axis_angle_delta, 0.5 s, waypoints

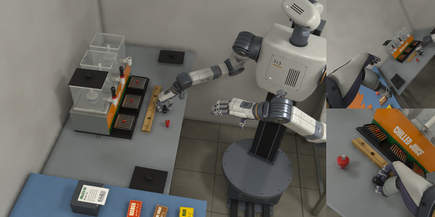R 254 -556 15, 6 4 -100, 54 -84 0, 22, tips 15 29 125, 24 66 125, 6 66 125, -10 40 66, -22 39 60. L 573 -88 525, 0 -36 -93, 0 93 -36, 96, tips 15 12 123, 21 -106 124, 4 -106 125, -13 -107 122, -28 -104 102. Base. Camera 1471 165 1527, -59 -35 -73, -52 85 1

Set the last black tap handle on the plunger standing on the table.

right position: 0.0 0.0 0.0; gripper: 0.3; thumb: 0.0 1.0 -0.3; index: 0.0 -0.6 -0.1; middle: 0.0 -0.6 -0.1; ring: 0.0 0.0 -0.2; little: 0.1 0.0 -0.2
left position: 0.0 0.0 0.0
base: 0.0 0.0 0.0
